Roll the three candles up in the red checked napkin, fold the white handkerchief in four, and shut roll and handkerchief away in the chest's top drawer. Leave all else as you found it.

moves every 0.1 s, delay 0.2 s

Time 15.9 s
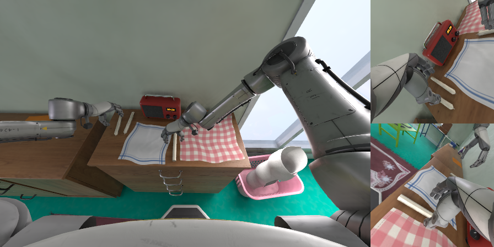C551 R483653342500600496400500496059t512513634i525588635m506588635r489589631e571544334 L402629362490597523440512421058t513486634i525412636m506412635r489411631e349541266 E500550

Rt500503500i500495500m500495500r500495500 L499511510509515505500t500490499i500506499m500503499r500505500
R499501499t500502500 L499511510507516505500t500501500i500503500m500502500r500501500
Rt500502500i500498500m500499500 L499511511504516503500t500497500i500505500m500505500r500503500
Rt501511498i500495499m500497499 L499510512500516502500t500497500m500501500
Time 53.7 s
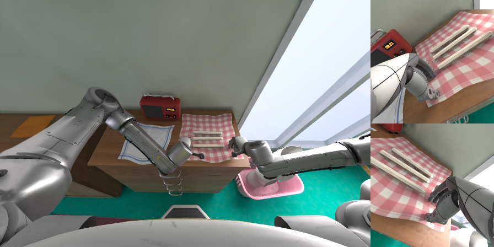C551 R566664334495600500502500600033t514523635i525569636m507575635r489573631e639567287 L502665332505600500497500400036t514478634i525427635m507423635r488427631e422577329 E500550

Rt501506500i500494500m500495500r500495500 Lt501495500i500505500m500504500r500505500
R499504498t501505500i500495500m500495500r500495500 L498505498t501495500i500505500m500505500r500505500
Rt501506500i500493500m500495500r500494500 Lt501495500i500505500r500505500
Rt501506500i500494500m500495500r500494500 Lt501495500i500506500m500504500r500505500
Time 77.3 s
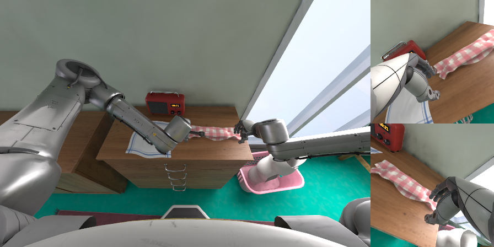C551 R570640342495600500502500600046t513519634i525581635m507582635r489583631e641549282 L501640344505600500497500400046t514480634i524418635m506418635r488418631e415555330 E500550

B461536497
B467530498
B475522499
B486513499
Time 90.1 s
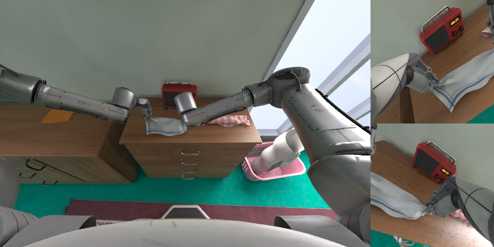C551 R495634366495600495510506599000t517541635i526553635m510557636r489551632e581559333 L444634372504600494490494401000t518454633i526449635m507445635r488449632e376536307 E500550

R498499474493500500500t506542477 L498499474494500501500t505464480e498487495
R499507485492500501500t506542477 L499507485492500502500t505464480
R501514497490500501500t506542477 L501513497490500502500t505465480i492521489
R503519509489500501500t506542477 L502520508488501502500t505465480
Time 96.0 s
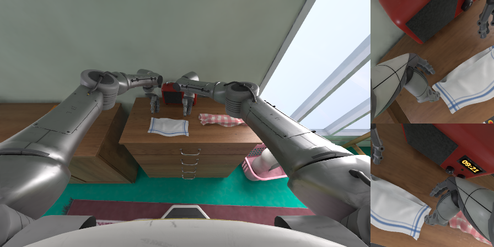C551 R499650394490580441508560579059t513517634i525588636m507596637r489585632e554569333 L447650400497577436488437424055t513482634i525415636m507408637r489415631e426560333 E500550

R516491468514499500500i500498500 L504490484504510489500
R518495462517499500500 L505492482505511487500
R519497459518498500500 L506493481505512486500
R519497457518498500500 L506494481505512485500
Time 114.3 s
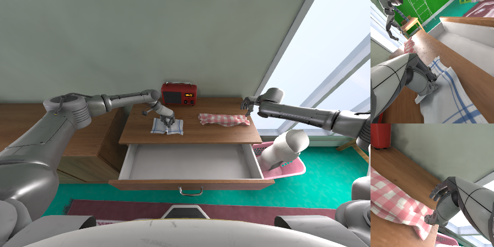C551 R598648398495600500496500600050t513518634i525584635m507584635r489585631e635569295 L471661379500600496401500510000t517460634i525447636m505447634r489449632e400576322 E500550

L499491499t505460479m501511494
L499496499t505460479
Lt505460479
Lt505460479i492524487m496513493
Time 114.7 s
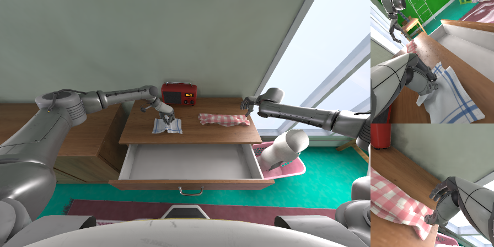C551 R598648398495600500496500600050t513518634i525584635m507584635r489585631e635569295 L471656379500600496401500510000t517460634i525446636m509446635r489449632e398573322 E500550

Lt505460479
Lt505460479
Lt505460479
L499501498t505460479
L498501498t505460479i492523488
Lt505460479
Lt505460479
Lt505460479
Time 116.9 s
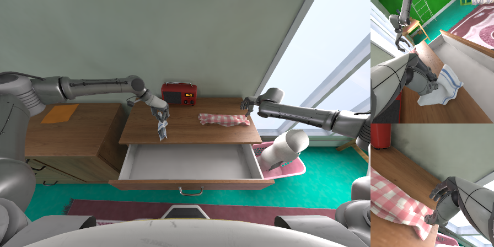C551 R598648398495600500496500600050t513518634i525584635m507584635r489585631e635569295 L462632359498600496400498506000t517460634i526447636m509446635r489449632e377553310 E500550

L475503461500498502500t505460479e476488474
L477506463499498502500t505460479e480489477
L480510465499497501500t505460479e481493476
L482517467499497501500t505460479
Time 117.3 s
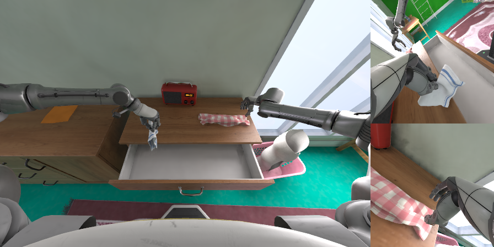C551 R598648398495600500496500600050t513518634i525584635m507584635r489585631e635569295 L453633345496600497400496503000t517460634i526447636m509446635r489449632e366549299 E500550

L486523471500498501500t505460479
L489527475500498502500t505460479
L491532477499498502500t505460479
L494533481500498502500t505460479
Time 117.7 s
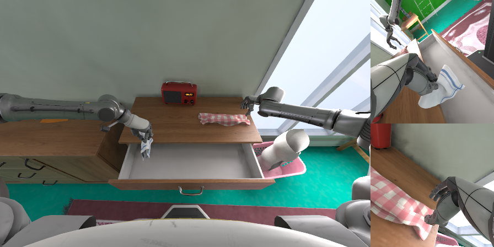C551 R598647398495600500496500600050t513518634i525584635m507584635r489585631e636568295 L446641331494600496400494499000t517460634i526447636m509446635r489449632e360550291 E500550

L496532486500499503500t505460479
L498531491500499504500t505460479
L500531495500499504500t505460479
L501530498501500505500t505460479
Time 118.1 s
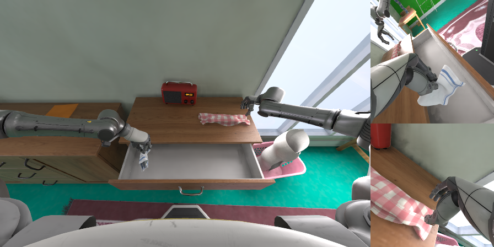C551 R598647398495600500496500600050t513518634i525584635m507584635r489585631e636568295 L444653325490599495401490497000t517460634i526447636m509446635r489449632e360558290 E500550

L502529499501500505500t505460479
L504528499500500506500t505460479
L506526499500500508500t505460479
L509524499501500509500t505460479
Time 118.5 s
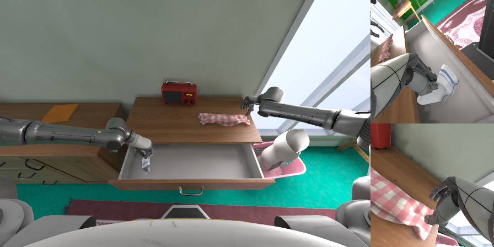C551 R598647398495600500496500600050t513518634i525584635m507584635r489585631e635568295 L444666325483598494401483497000t517460634i526447636m509446635r489449632e364568293 E500550

L513521499501500510500t505460479
L516521499501500511500t505460479e524519519
L519521499501500511500t505460479
L521521500500500511500t505460479
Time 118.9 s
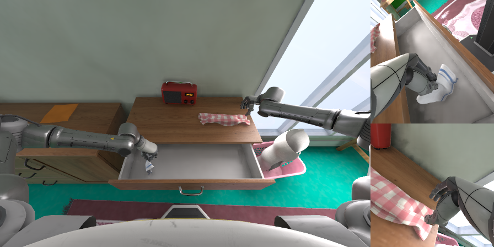C551 R598647398495600500496500600050t513518634i525584635m507584635r489585631e635568295 L448676325470595494405470497000t517460634i526447636m509446635r489449632e372578300 E500550

L523522499500500511500t505460479
L524521499500501510500t505460479
L524521499501501510500t505460479
L523519500501500511500t505460479
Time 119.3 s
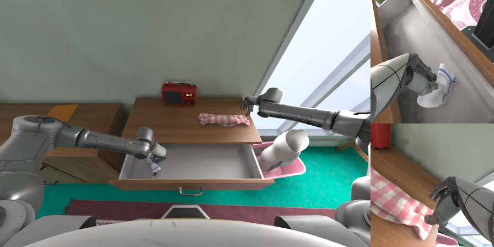C551 R598648398495600500496500600050t513518634i525584635m507584635r489585631e635569295 L456685325455589494411454497000t517460634i526447636m509446635r489449632e386588308 E500550

L523519499500500511500t505460479
L523519499500500511500t505460479
L523518500501500510500t505460479
L523515500501500509500t505460479
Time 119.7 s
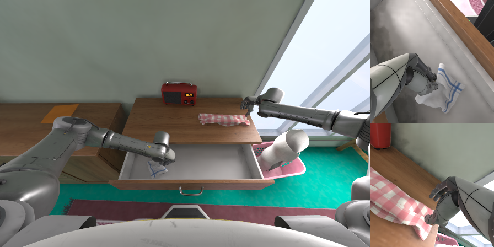C551 R598648398495600500496500600050t513518634i525584635m507584635r489585631e635569295 L466693325441580493420441498000t517460634i526447636m509446635r489449632e403597314 E500550

L522514499500501508500t505460479
L521513499500501505500t505460479
L520511499501500503500t505460479
L517508499t505460479
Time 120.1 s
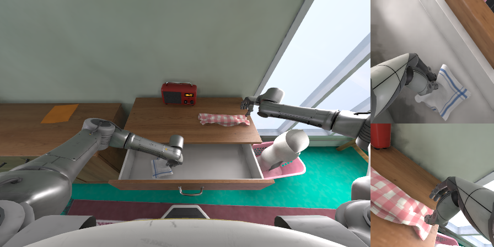C551 R598648398495600500496500600050t513518634i525584635m507584635r489585631e635569295 L475700325431572493428430498000t517460634i526447636m509446635r489449632e419603317 E500550

L514505500t505460479
L510503500t505460479
L507502500t505460479
Lt505460479
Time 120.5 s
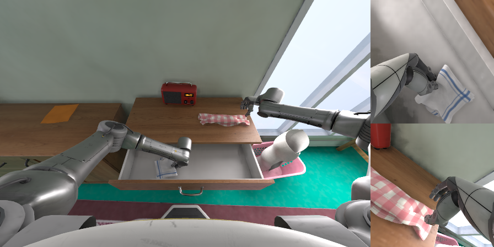C551 R598648398495600500496500600050t513518634i525584635m507584635r489585631e635569295 L482702326429570494430429498000t517460634i526447636m509446635r489449632e426605317 E500550

Lt505460479
Lt505460479
Lt505460479
Lt505460479
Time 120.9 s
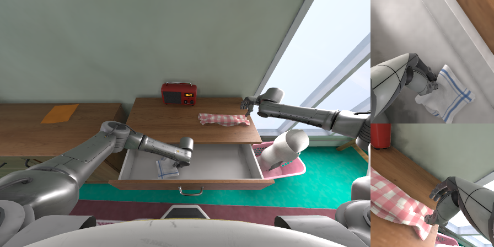C551 R598648398495600500496500600050t513518634i525584635m507584635r489585631e635569295 L484703326429570494430429498000t517460634i526447636m509446635r489449632e427606317 E500550

Lt505460479
Lt505460479
Lt505460479
Lt505460479
Lt505460479
Rt500499500i500502500m500501500r500501500 Lt505460480m497513494
Rt499496500i500504500m500504500r500504500 Lt503472487i496513494m497504497r500492501
Lt499500498i499489501m500483501r500476502
Rm500502500r500502500 Lt496524500i501469501m502469501r500467500
Lt495531501i499472500r500474499
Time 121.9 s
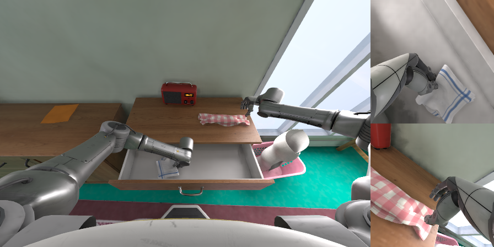C551 R598648398495600500496500600055t513515634i525586635m507587635r489587631e635569295 L483703326429570494430429498000t517458634i527445636m505446635r489444632e427606317 E500550

Lt496525501i498479498m500477501r500484499
Lt499509500i499483499m500478502r500486499
L501506498i499483499m500474502r500487499
Li500482500m500470502r500485500
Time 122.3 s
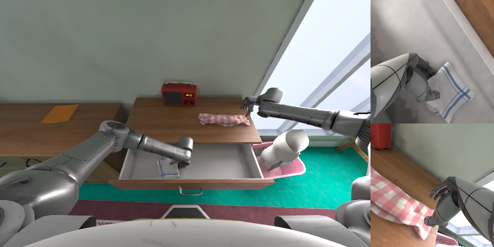C551 R598648399495600500496499600058t513514634i525587635m507588635r489588631e635569296 L483701327430571494429430497044t513486634i525423635m506429632r489420631e426605318 E500550

Li500482500m500468501r500486500
Li500482500m501467501r500486501
Li501482501m501467501r500487501
Li501482501m501466501r499487501
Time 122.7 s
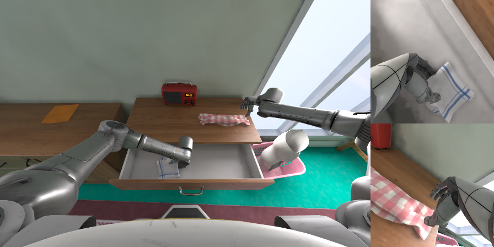C551 R598648399495600500496499600058t513514634i525587635m507588635r489588631e635569296 L484701327430571495429430496050t513486634i524418634m506423632r489415630e426605318 E500550

Li501481501m500466501r499487501
Li501480500m500465501
Li502480500m500464501
Li502479500m500463500r499488500
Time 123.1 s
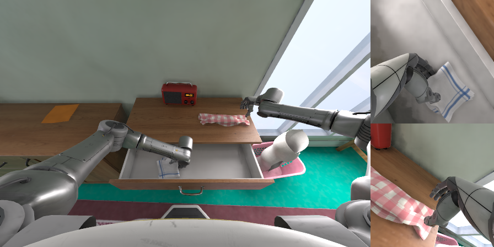C551 R598648399495600500496499600058t513514634i525587635m507588635r489588631e635569297 L484700327431572495428430496053t513486634i524416635m507419633r489412631e426605318 E500550

hold
Li502479499m500464499r500489500
L501511497i502478499
L503510497i502478499m499464499
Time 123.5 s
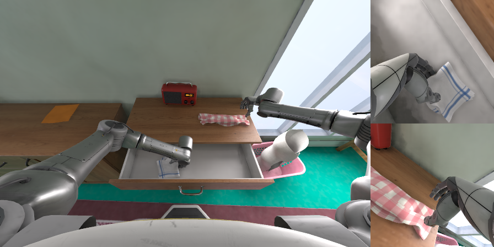C551 R598648399495600500496499600058t513514634i525587635m507588635r489588631e635569297 L484700327431572495428431496055t513486634i524415635m507416635r488410631e425605318 E500550

L506507498i502478498r500491501
L508503498i502478498m499465498r500492501
L509496498i502479498r500494500e513493506
L509488497i502483499r500498500
L506482498499501500500i502490499m501479498r500506500
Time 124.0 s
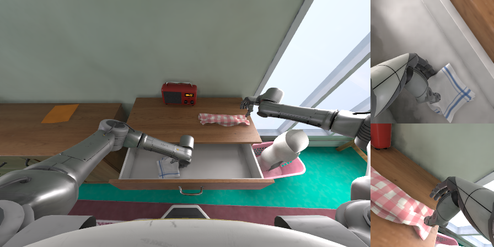C551 R598648399495600500496500600058t513514634i525587635m507588635r489588631e635569296 L486698327431572494428430496063t513486634i525407635m506407636r489404632e428603319 E500550

L500480499501501497500i500508501m501491499r500509500
R498499498500500500500 L494482500502501493500i498517501m501514501
R498499498 L489486501503501489500i498516501m500523501
L486493502504502485500i499509500m500524500
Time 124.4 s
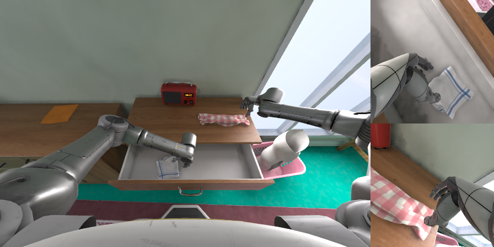C551 R597648398495600500496500600058t513514634i525587635m507588635r489588631e634569295 L487690326434575496425434497075t513486634i526403635m507388635r489410632e422599320 E500550

L485498503505502483500i500504500
L484501503506502482500m500507500
L483501503506503481500
L482501502506503481500
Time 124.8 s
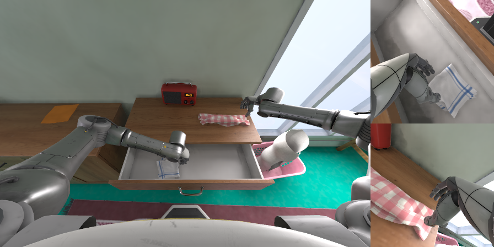C551 R598648398495600500496500600058t513514634i525587635m507588635r489588631e635569295 L484688328451587503413451495059t513486634i525412635m507411635r489411632e404598314 E500550

L483502503506502481500
L483503503506502482500
L483504504506502482500
L483506503505502484500
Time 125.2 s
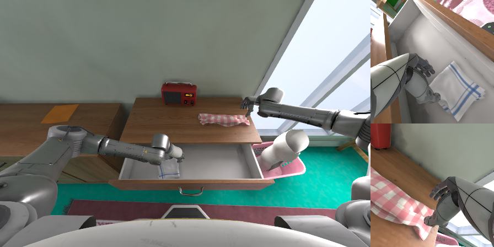C551 R598648398495600500496500600058t513514634i525587635m507588635r489588631e635569295 L478688330476596513403477495058t513486634i525412635m507412635r489411632e386599302 E500550

L483509504504502488500
L484512504503501492500
R500501499 L485515504502500495500
L487518503
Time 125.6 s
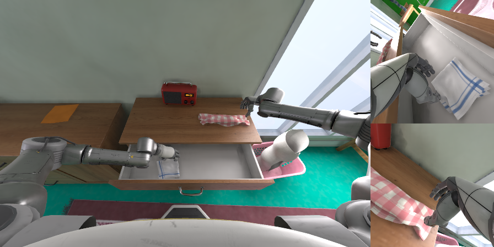C551 R598648398495600500496500600058t513514634i525587635m507588635r489588631e635569295 L472690332497598520400497497058t513486634i525412635m507412635r489411632e378600293 E500550

L490519503
L494519501
L497518500
L498516499
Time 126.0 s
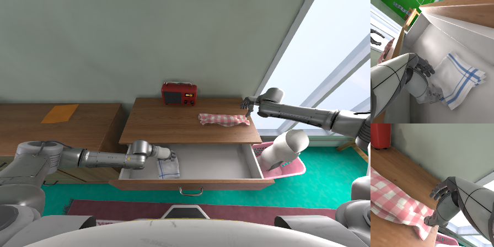C551 R598648398495600500496500600058t513514634i525587635m507588635r489588631e635569295 L467697334500598521400500497058t513486634i525412635m507412635r489411632e378602291 E500550

L499513499
hold
L500500498
L500491496
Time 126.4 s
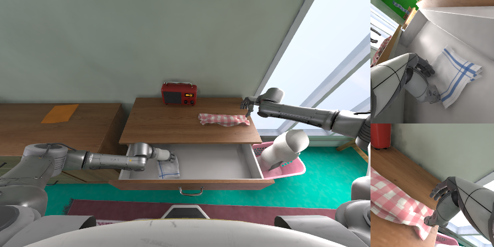C551 R598648398495600500496500600058t513514634i525587635m507588635r489588631e635569295 L467703334500598521400500497058t513486634i525412635m507412635r489411632e380604291 E500550

L500483495
L502473494500497500500
L505465493499494499500
L508458492499491498500
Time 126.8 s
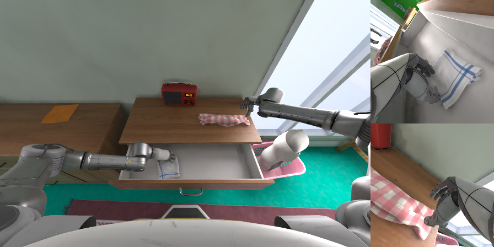C551 R598648398495600500496500600058t513514634i525587635m507588635r489588631e635569295 L467698333499598521400500496058t513486634i525412635m507412635r489411632e376602289 E500550

L511454493499488498500
L515451494498485498500e494499493
L518450496498483498500e500502498
L523454500498483498500
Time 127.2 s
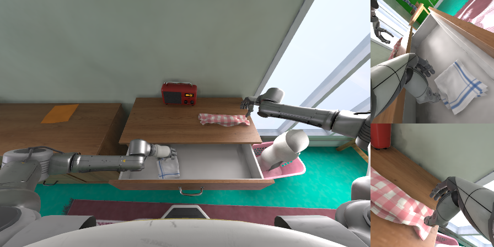C551 R598648398495600500496500600058t513514634i525587635m507588635r489588631e635569295 L471679330499598519402502481058t513486634i525412635m507412635r489411632e372601284 E500550

L528457505498483498500
L534462511498483498500
L538466515498483498500
L539472520498483498500
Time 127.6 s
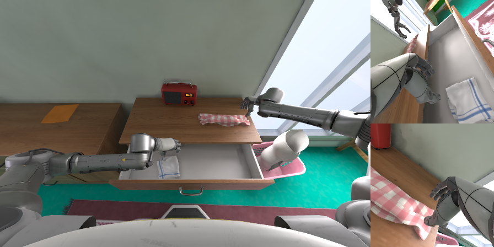C551 R598648398495600500496500600058t513514634i525587635m507588635r489588631e635569296 L482659331497599515410504457058t513486634i525412635m507412635r489411632e379607288 E500550

L537477524499483497500
L533485529499483497500
L529491533498483498500e542505525
L526496536498483498500e541502523
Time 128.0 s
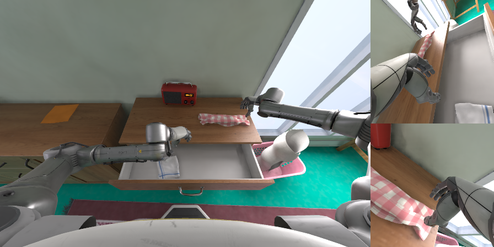C551 R598648398495600500496500600058t513514634i525587635m507588635r489588631e635569295 L497648341498599511424505435058t513486634i525412635m507412635r489411632e396613298 E500550

L524501538499483498500
L523502540499483498500
L523502540499483498500
L523502540499483497500
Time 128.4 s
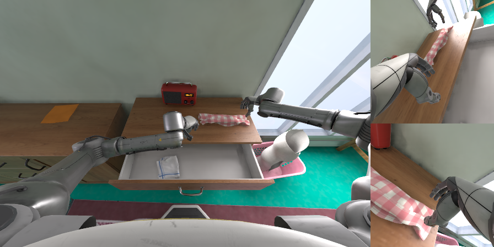C551 R598648398495600500496500600058t513514634i525587635m507588635r489588631e635569295 L509646357498600506443504418058t513486634i525412635m507412635r489411632e414615306 E500550

L523503540500483497500
L523503540500483498500e545491514
L523503540499483498500e547487515
L523502540499482498500e548484513
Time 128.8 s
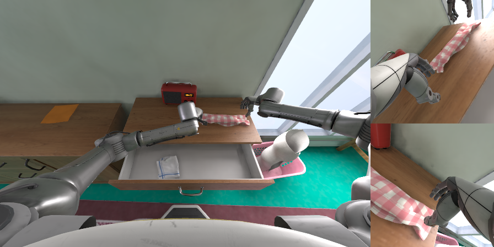C551 R598648398495600500496500600058t513514634i525587635m507588635r489588631e635569295 L520647376501600503469503405058t513486634i525412635m507412635r489411632e432613311 E500550

L522502539499483498500
L520502535500485498500
L517502530500487498500
L512501522501490498500
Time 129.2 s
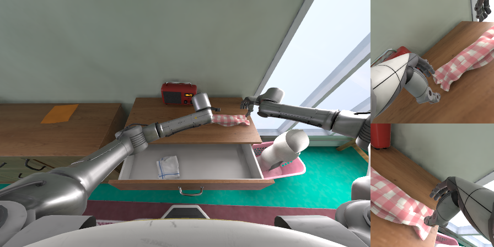C551 R598648398495600500496500600058t513514634i525587635m507588635r489588631e635569295 L528648391503600499491500400058t513486634i525412635m507412635r489411632e452606316 E500550

L507501515501493499500
L502501507
hold
L499501499
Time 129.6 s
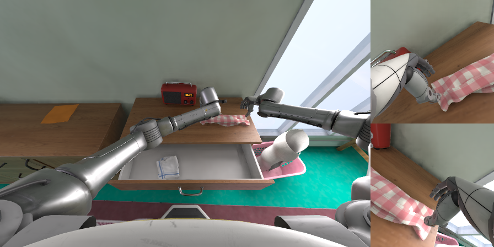C551 R597648398495600500496500600058t513514634i525587635m507588635r489588631e634569295 L533648400505600499504499400058t513486634i525412635m507412635r489411632e463601317 E500550

hold
hold
hold
R499504498500501500500 L499504498500501499500
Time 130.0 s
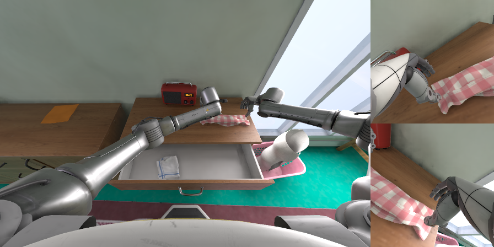C551 R598648398495600500496500600058t513514634i525587635m507588635r489588631e635569295 L534648400505600500504500400058t513486634i525412635m507412635r489411632e463602317 E500550

R499508497500503500500 L499508498500502499500
R500514495500505500500 L499515497501504500500
R501520494500506500500 L501519496501506500500
R501522494500506500500 L501521496500506500500
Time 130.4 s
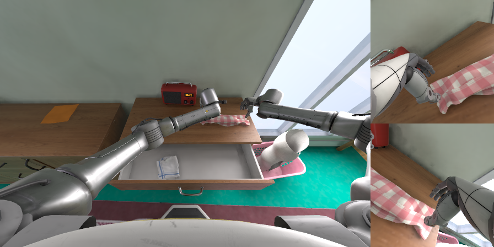C551 R598651397495600500500500600058t513514634i525587635m507588635r489588631e634572294 L534652400505600500501500400058t513486634i525412635m507412635r489411632e462603316 E500550

R501521495500505500500 L500520496500505499500
R500518497 L499518497e500500500
R499515498 L499515498e501496502
R499513498 L499513499500501500500e503495503
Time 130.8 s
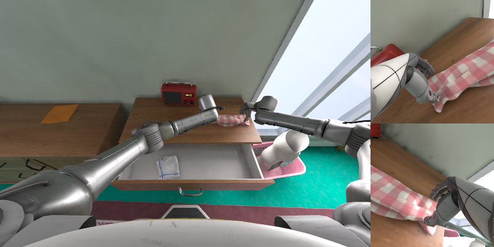C551 R599660396494600500507500600058t513514634i525587635m507588635r489588631e633578294 L534660399506600500494500400058t513486634i525412635m507412635r489411632e461606315 E500550

R499512498 L499511499e503496502
R499509499 L498508499e504497501
R499505499 L499505499e505497500
R499505498m500501501 L499505499
